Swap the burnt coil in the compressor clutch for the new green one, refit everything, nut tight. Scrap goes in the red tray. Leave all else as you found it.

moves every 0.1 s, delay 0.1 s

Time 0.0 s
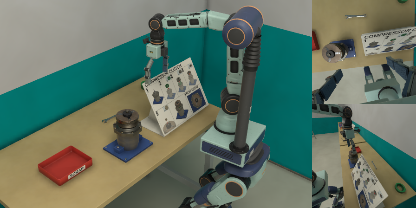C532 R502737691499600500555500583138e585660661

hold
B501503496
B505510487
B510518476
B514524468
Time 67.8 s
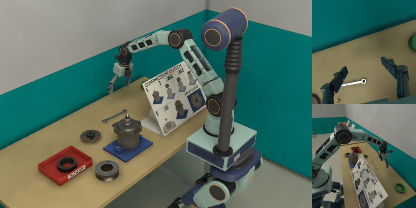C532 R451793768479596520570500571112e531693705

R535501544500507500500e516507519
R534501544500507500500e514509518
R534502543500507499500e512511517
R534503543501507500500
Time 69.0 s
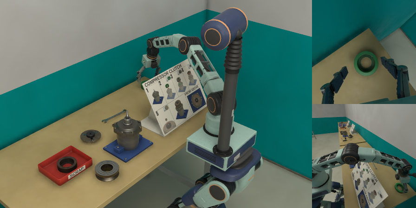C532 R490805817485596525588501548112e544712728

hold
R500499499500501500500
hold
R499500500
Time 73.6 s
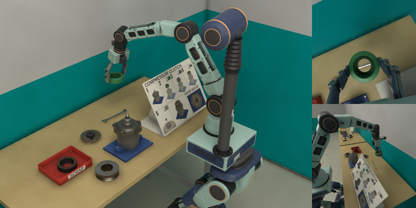C532 R446761740481595523577500564091e536677687

R494487448500497500500
R498488446499497500500
R503489447499497500500
R507491448
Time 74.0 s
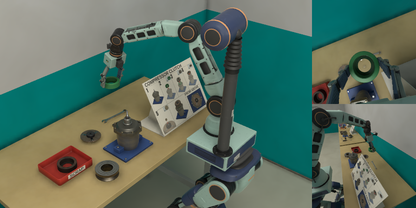C532 R443756717480595522574500568091e538672677

R512492447500497500500
R517494448500497500500
R521496451499497499500
R524498452499497499500
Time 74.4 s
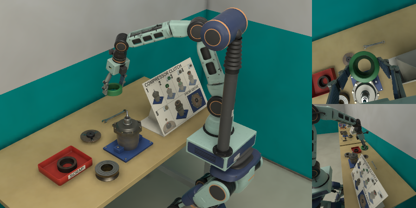C532 R449754694478595521571500570091e547666667

R526499453500497500500
R527500453500497500500
R526502455499497499500
R524506458499498499500
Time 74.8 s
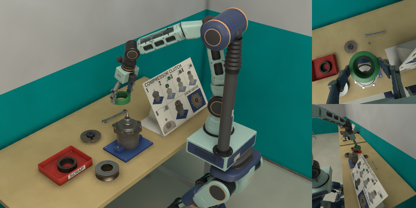C532 R461755673477595520567500574091e558662658

R517510470
R509512484500499499500
R503508495
hold
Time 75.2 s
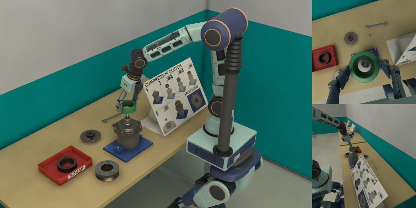C532 R467760662478595520566500575091e564661654

hold
R500498500
R500500500
R500506500
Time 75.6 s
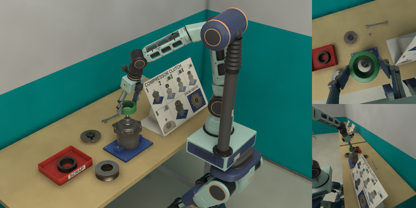C532 R467760662478596520566500575091e563661654

R501514500
R501521500
R501524499
R500522499
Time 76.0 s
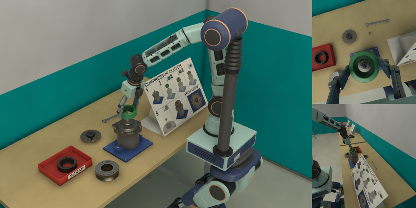C532 R467767662478596520566500575091e561661655

R500518500
R501513500
R501510500
R501508500
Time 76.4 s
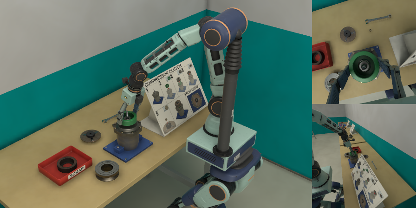C532 R467775662478596520566500575091e556662657

R501508500
R501507500
R500506500
R500503500
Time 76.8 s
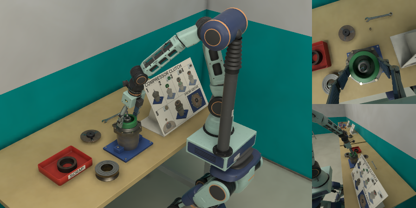C532 R467779662478596519566500575091e554663657

hold
hold
R500499500500500500500
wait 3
R500500500500500500521
hold
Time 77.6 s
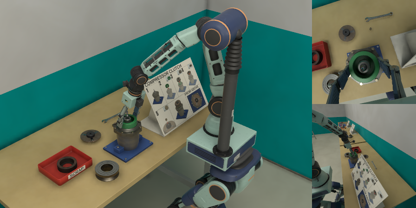C532 R467779662477596519566500575091e554663657

hold
hold
hold
hold
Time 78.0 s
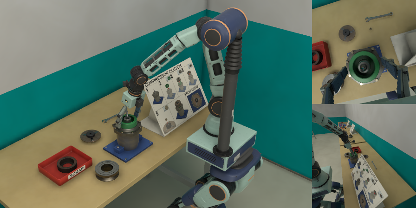C532 R467779662477595519566500575112e554663657

R500497500
R500489500
R500477500
R500462500
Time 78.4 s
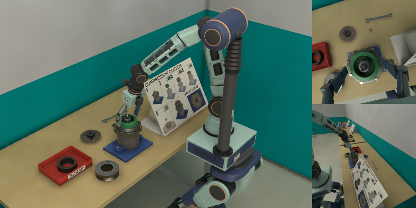C532 R467776662477595519566500575112e555663657

R498455496500500499500
R494457486499500498500
R488467474498500497520
R483482461497499496500
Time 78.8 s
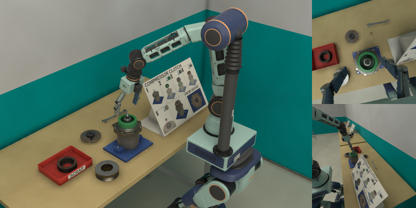C532 R465758659479596518566500575112e562661654

R480495453497500496500
R479502451497500496500
R479507452497500496500
R480515454496500496500
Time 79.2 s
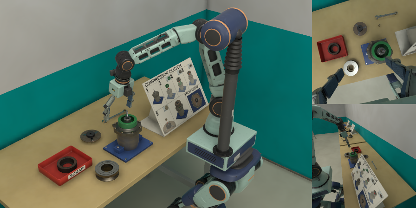C532 R457755639485598514566499575132e550664655

R481523457496500497500
R484531462496500497500
R487539467496499497500
R489545475496499497500
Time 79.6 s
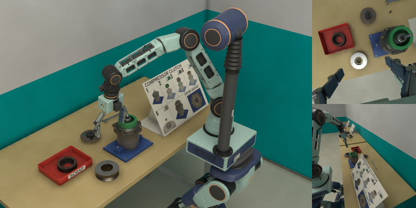C532 R449766621491599509566499575132e532672652

R492548481496500498500
R494551487496500498500
R496552491496500497500
R498550495497500497500
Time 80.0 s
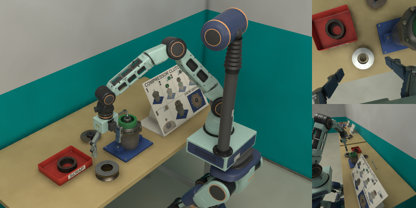C532 R445788613496600504566500575132e519681650

R500544497497500498500
R501533498498500498500e485515505
R500520500498500499500e490510505
hold
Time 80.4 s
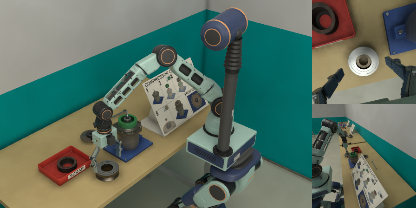C532 R445805611500600501566499575132e510690650

R501501500
hold
hold
R498506501
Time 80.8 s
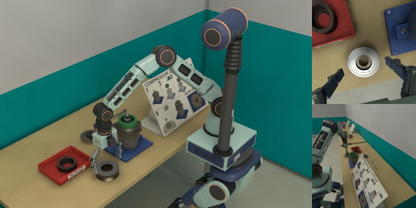C532 R445806611500600500566500575132e509691650

R498513502
R498517502
R499517501
R500515500
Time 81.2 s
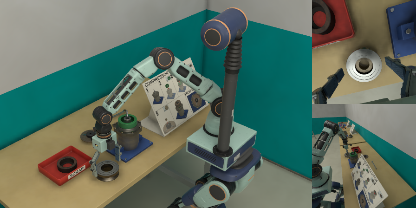C532 R444812612500600500566500575132e507693650

R500512500
R500506500
R500502500
hold
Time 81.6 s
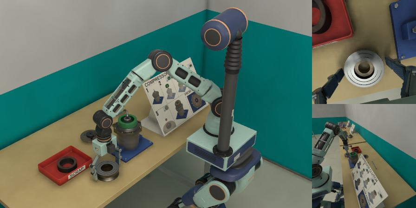C532 R444816612500600500566500575132e505695649

R500500500500500500466
hold
hold
hold
hold
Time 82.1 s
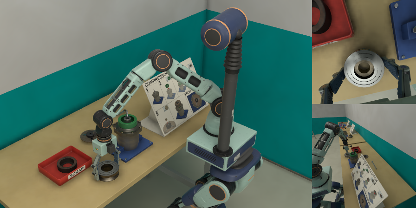C532 R444816612500600500566500575111e505695649

hold
hold
hold
R500490500
